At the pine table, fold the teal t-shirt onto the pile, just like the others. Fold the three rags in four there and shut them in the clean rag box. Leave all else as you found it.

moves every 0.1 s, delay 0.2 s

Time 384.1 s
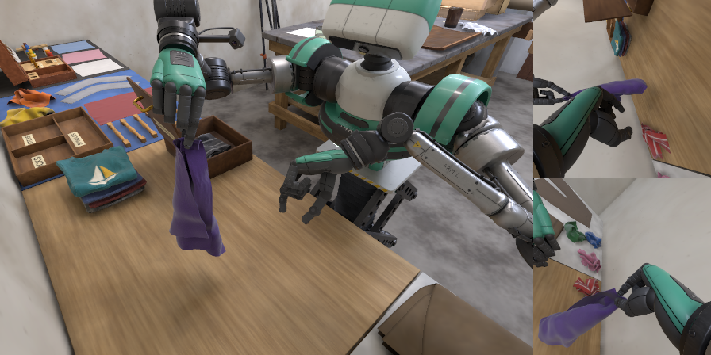C539 R469561351486592463537471412000t515538624i516553625m506545562r489543555l477542551e461577454 L513599347462571441584500446019t515476624i515428625m506457574r490460566l478461559e620596326

hold
L498499498500504500500t500502500i500499500
L495498496499508501500t500501500i499500500
L493496493499512501500t500497500i500503500
L491496492499515502500t500499500i500501500
L489496491499516502500t500496500i500504500
L488497491498516502500t500490498i501510498m500500497r500500497l501499498
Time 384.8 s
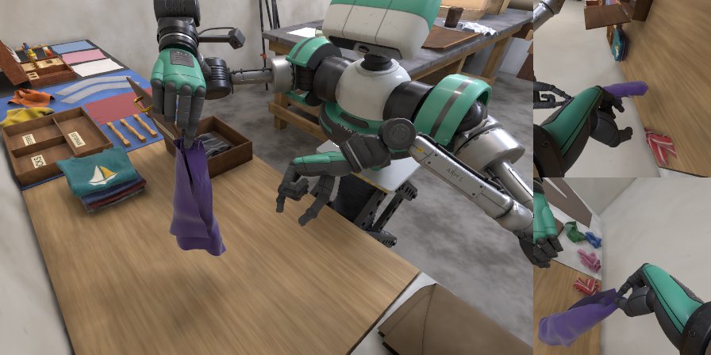C539 R469561351486592463537471412000t515538624i516553625m506545562r489543555l477542551e461577454 L511598345455570444578500437019t515476624i515428625m506457574r490460566l478461559e621595326

L487497492498517502500t499500500i500501500m499500500r500499500l501500500
L487498492499517503500t500496499i500504499m500500499r500500499l500500499
L486498492499516503500t500505501i499496501m500500502r500500502l500500501
L486499493498516502500t500502501i499498501l500500501
L485499494498517502500t500499500i500501500m500500501r500500501
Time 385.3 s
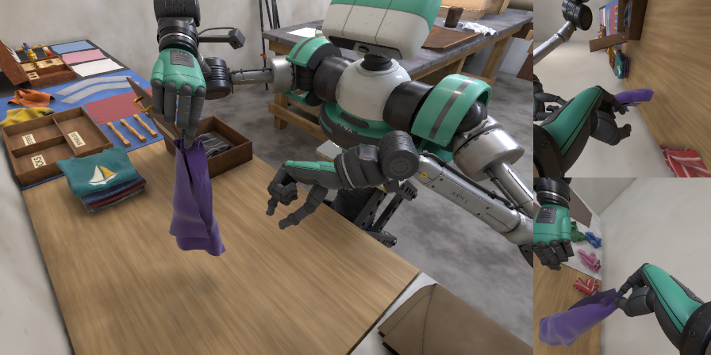C539 R469561351486592463537471412000t515538624i516553625m506545562r489543555l477542551e461577454 L505596341438567459555501417011t515471623i516433625m506457573r490460565l479461559e620597326

L485500494499517502500t500500501i500501500
L483501495499516503500
L481502497499516503500i500498500
L479503500499517503500i500500501
L478504502499517503500t500499500i500501500
